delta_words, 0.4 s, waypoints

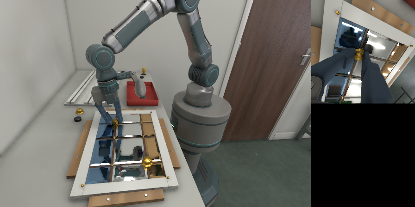R -118 371 528, 19 98 5, 96 -20 22, 22. Base. Camera 405, 4 48 88, 100 -8 0

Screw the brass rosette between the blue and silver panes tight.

R left 2 near 9 cw 54 close 22 B500500500
